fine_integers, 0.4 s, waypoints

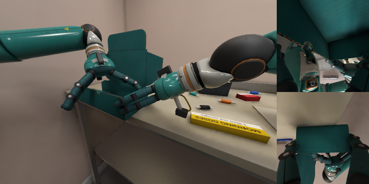R 446 141 47, 20 84 -50, -97 22 -1, 126, tips 0 -78 144, 12 72 147, -12 75 146. L 391 204 55, -32 -51 -80, 79 -61 7, 126, tips 0 102 125, 12 -103 128, -12 -102 129. Base. Head 22 19. Camera 190 35 162, 88 35 -32, 37 -93 0
44558,14143,4702,-13754,17119,7810,12610,0,-7759,14418,1151,7242,14732,-1151,7483,14562,39066,20353,5462,24318,11608,-7590,12610,0,10231,12525,1152,-10268,12828,-1151,-10221,12865,0,0,0,3822,3251

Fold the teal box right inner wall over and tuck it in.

44639,14273,4550,-13761,17120,7814,11963,0,-5676,15059,1152,5167,15231,-1152,6577,14898,39076,20200,4488,24483,11735,-7854,12610,0,9949,12763,1151,-10206,12802,-1151,-10190,12905,2,11,-1,3792,3251
